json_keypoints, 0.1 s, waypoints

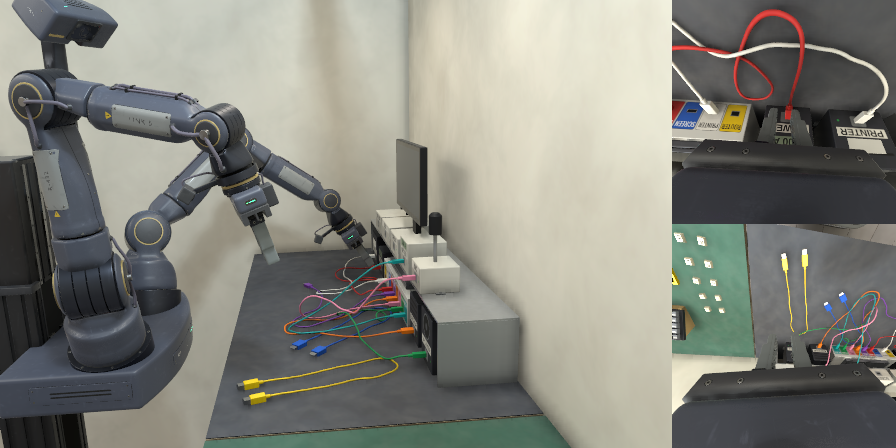R 397 -307 274, 30 6 -95, -21 98 0, 20. L 653 383 48, 53 -1 -85, 3 100 0, 19. Base. Camera 448 -1214 521, 7 97 -22, 100 -8 -4
{"right": {"points": [361.7, -314.7, 387.9, 401.6, -326.5, 273.7, 393.3, -287.6, 273.7]}, "left": {"points": [589.5, 383.9, 149.3, 653.7, 402.0, 47.7, 652.7, 363.1, 47.6]}, "base": [0.0, 0.0, 0.000]}

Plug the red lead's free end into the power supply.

{"right": {"points": [360.7, -315.4, 387.6, 401.4, -326.8, 273.6, 393.1, -287.9, 273.6]}, "left": {"points": [568.3, 355.4, 168.9, 634.1, 365.1, 67.2, 628.2, 326.7, 67.1]}}
